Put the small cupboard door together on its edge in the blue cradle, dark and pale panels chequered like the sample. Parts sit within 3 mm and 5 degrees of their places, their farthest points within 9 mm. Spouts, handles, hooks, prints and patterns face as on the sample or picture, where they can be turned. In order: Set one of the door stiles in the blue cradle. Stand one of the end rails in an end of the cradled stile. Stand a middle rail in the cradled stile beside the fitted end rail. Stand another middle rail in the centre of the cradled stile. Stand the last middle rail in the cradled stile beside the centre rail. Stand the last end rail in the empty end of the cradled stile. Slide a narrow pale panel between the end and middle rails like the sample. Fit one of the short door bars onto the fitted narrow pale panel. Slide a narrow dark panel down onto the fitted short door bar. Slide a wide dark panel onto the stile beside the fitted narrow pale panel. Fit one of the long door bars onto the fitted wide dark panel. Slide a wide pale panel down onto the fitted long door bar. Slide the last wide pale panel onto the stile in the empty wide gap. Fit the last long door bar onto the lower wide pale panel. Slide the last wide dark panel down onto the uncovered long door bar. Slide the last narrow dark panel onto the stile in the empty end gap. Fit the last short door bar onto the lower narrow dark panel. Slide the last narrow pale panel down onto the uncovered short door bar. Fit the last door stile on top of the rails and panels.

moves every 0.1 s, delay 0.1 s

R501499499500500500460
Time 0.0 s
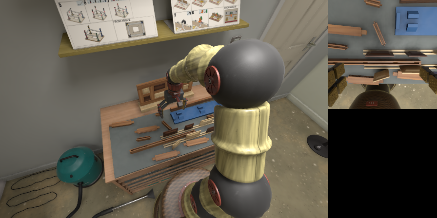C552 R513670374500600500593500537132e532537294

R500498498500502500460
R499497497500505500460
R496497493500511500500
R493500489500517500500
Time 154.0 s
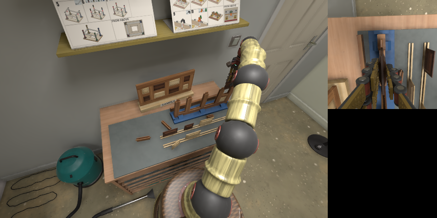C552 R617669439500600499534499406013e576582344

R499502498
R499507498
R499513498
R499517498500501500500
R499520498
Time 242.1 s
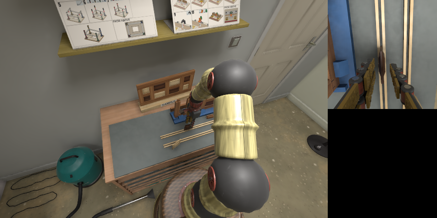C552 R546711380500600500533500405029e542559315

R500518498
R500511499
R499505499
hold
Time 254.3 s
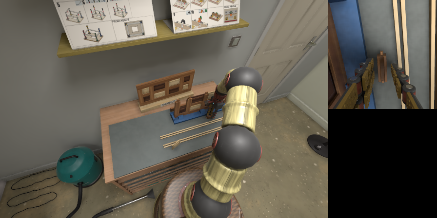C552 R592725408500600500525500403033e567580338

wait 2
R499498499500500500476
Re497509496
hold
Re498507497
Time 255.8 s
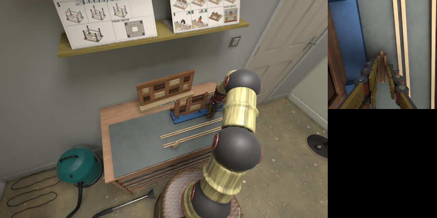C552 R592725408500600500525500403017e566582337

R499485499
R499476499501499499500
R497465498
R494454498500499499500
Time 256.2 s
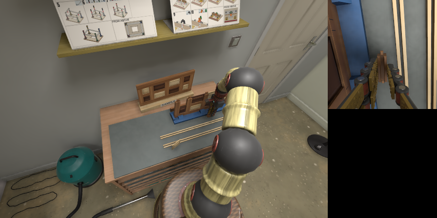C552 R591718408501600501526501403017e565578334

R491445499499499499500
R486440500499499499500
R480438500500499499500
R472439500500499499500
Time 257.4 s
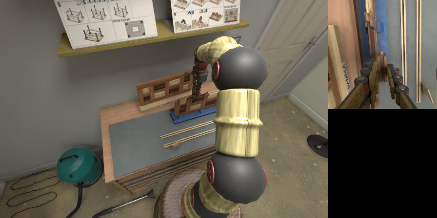C552 R549663410507600502531500405017e543550313

R462503501500499500500
R474506500
R485508499
R493506499
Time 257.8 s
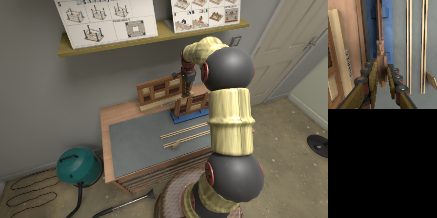C552 R536665411508600502532499405017e537550314

hold
hold
hold
R500502498500499500500
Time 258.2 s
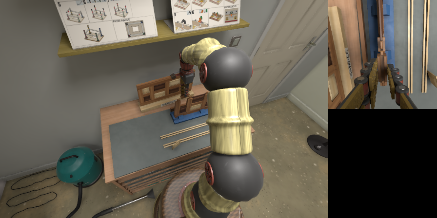C552 R534666411507600502532500405017e536551314

R499506498
R499509498500499500500
R500509499
R501508499
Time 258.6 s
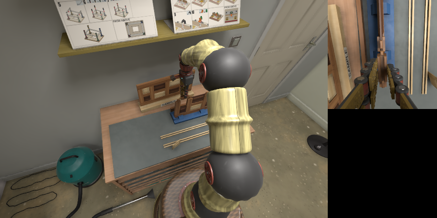C552 R534669410507600502534499406017e536552315

R501507499
R500505499
R500503499
R499502498
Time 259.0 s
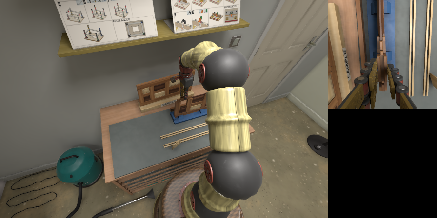C552 R534672411507600502533500406017e536553316

R498501498
R498502498
R499503498
R499505498
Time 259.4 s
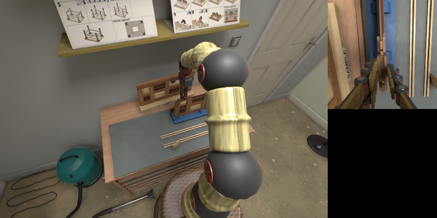C552 R534673410507600502533500406017e535553317

R499506498
hold
hold
hold
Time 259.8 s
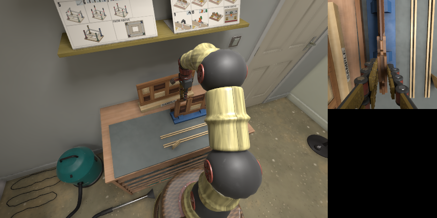C552 R534675411507600502533500406017e535554317

R500505498499500501500
R501509498499501503500
R501513498499501503500
R501514498499500502500
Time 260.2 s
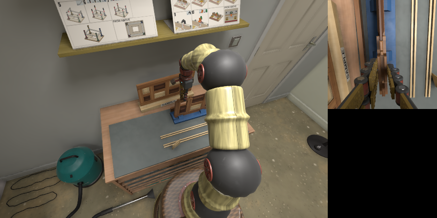C552 R534677411505600502533500405017e536555319

R500518498499500502500
R500523499499500502500
R500526498499500502500
R500526498499500502500
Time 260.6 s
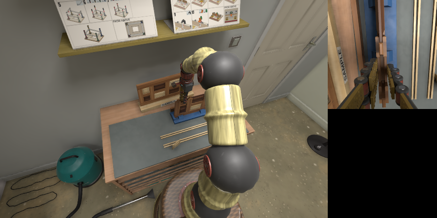C552 R534685411502600500533499406017e537557322

R500521498500500502500
R500516498
R500511498500500501500
R499509498
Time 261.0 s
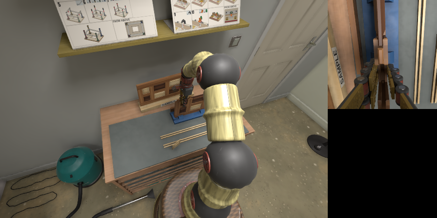C552 R534693411500600500533499406017e537561325

R499508498
R499508498
R499505498
hold
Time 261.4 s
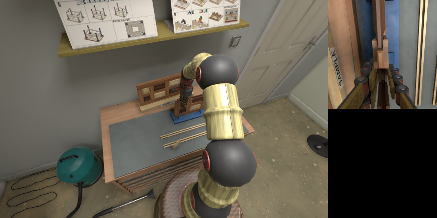C552 R534695411500600499533499405017e537563327

hold
hold
R500501498500500500515
R500499498
R500498498
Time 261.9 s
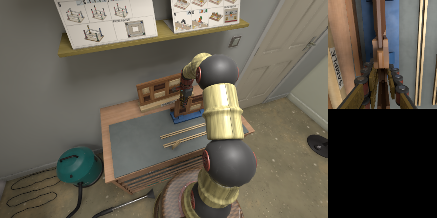C552 R534695411500600499533499405017e537563327

hold
hold
hold
hold
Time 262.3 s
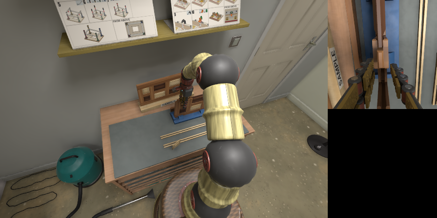C552 R535695410500600499533499405032e538562326

hold
R500493499
R500487499
R500476499
R499467498
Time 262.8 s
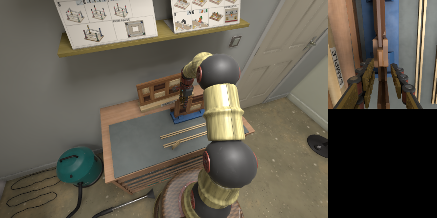C552 R535692410500600499533500405032e538560324

R499455496500499500500
R498449492
R497448485500498500500
R495453475500496500500
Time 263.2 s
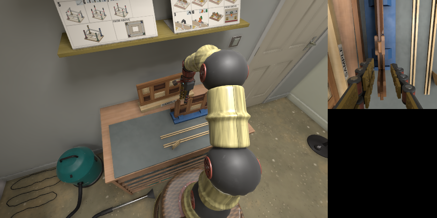C552 R534677409500600500533500406032e538554318

R493464465500495500500
R491475456499494500500
R489491447499494500500
R487501443499494500500
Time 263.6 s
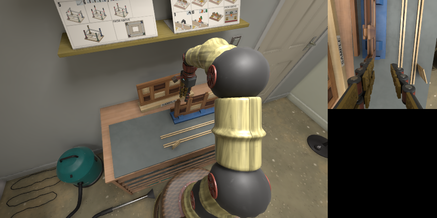C552 R532662397500600500540500408032e537545302

R487512441499494500500
R488519442499494500500
R489526445499493500500
R490531449499493500500
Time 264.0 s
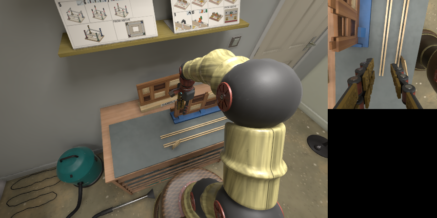C552 R526667371500600501548500412032e537540282

R491538454499494500500
R492543460500494500500
R494547468500494500500
R496547476500494501500
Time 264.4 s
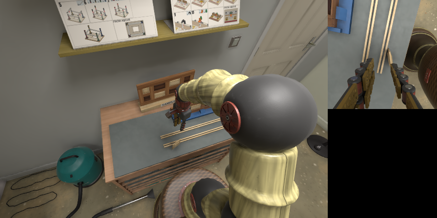C552 R523681355501600501555500417032e536541279

R498542484499496501500
R499534489499497501500
R500523494500497500500
R500514497
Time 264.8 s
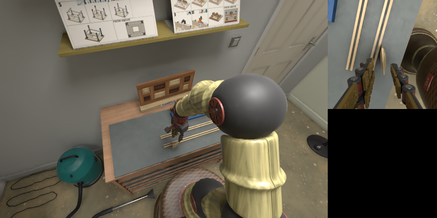C552 R521699347501600500561499420032e534546286

R500506498
hold
hold
hold
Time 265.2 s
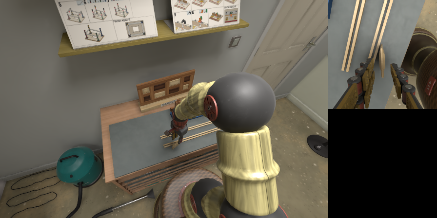C552 R521704346501600500562499422032e533548289

hold
hold
R502499500
hold
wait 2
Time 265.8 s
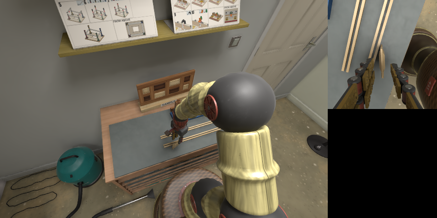C552 R521704346501600500562499422032e534548289

R501503499
R501508499
R501516500
R500521500
R501524499
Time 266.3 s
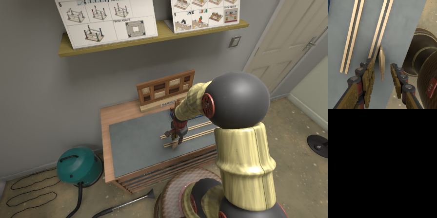C552 R521707347501600500562499422032e533550292

R501523499
R501518499
R500511499501500501500
R500505499
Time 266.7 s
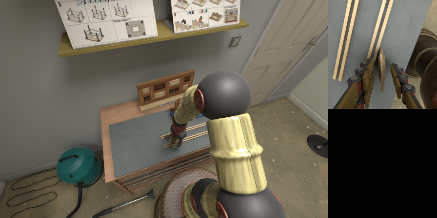C552 R521717346501600500562499422032e531555300

R501501499
hold
R501498500
R501498500500500500475
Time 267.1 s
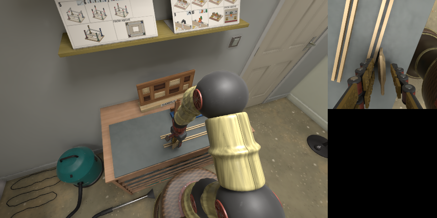C552 R521719346500600500562500422032e531556301

hold
hold
hold
hold
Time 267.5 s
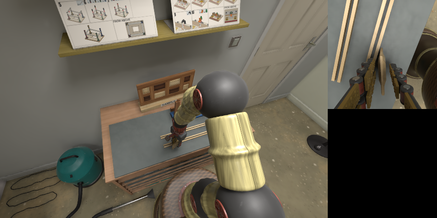C552 R521719346500600500562500422021e531556301

hold
hold
hold
hold
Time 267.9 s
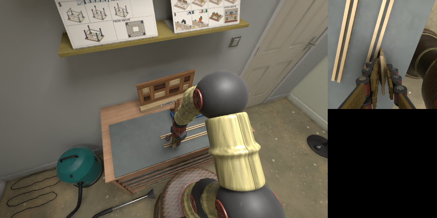C552 R521719346500600500562500422013e531556301

R500498499
R501496500
R501491501
R502485504500501500500
R503478510500502500500
